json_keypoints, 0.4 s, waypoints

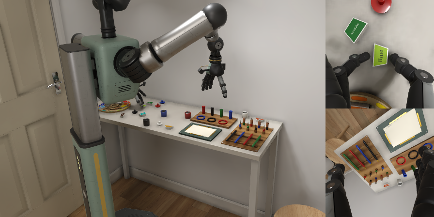R 522 -155 274, 0 0 -100, 0 100 0, 126, tips 0 -75 145, 23 74 147, 0 74 147, -23 74 147. L 394 493 35, 38 -17 -91, -49 -87 -4, 35, tips 0 27 145, 23 -100 132, 0 -25 146, -23 -103 129. Base. Camera -399 -1347 797, 43 82 -38, 88 -48 -6
{"right": {"points": [521.9, -155.4, 394.4, 522.3, -228.2, 274.2, 522.2, -82.1, 274.5], "thumb": [0.0, -75.3, 145.1], "index": [23.0, 73.7, 146.7], "middle": [0.0, 73.7, 146.7], "ring": [-23.0, 73.7, 146.7]}, "left": {"points": [347.8, 513.4, 143.8, 380.2, 469.2, 33.6, 407.0, 516.7, 35.9], "thumb": [0.0, 27.1, 144.5], "index": [23.0, -99.6, 131.9], "middle": [0.0, -25.2, 146.2], "ring": [-23.0, -102.8, 128.9]}, "base": [0.0, 0.0, 0.000]}

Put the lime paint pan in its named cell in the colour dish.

{"right": {"points": [522.3, -155.4, 394.0, 522.6, -228.1, 273.9, 522.5, -82.0, 274.2], "index": [23.0, 73.6, 146.8], "middle": [0.0, 73.6, 146.8], "ring": [-23.0, 73.6, 146.8]}, "left": {"points": [347.4, 511.5, 128.9, 385.6, 477.8, 19.1, 401.1, 505.2, 20.6], "thumb": [0.0, 20.6, 144.5], "index": [23.0, -102.2, 129.3], "middle": [0.0, -18.6, 146.2], "ring": [-23.0, -102.9, 128.8]}}
